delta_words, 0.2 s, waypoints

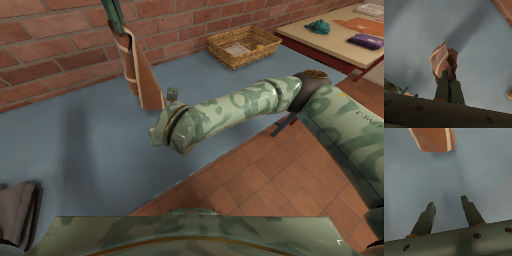R -79 354 222, -30 83 48, 91 10 40, 51. L -197 135 425, -7 99 13, 51 -7 86, 3. Base. Head 0 56. Camera 498, 0 83 56, 100 0 0

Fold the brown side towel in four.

R down 1 near 1 L right 6 up 8 near 14 tipaway 3 ccw 16 tipright 1 close 3 B500500500
